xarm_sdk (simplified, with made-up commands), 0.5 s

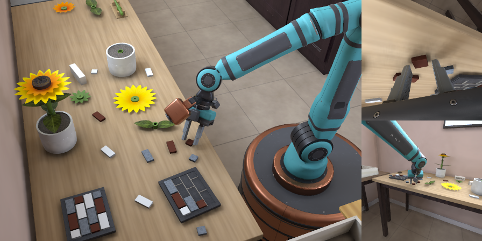R 561 -174 22, 50 19 -84, -36 93 0, 36. Camera 1146 567 1017, -43 -58 -69, -80 59 0
arm.set_servo_cartesian([561.5, -173.8, 21.9, 179.9, 32.4, -159.1])
arm.set_gripper_position(279)

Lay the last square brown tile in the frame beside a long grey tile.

arm.set_servo_cartesian([562.6, -173.5, 19.9, 179.9, 32.3, -159.6])
arm.set_gripper_position(138)
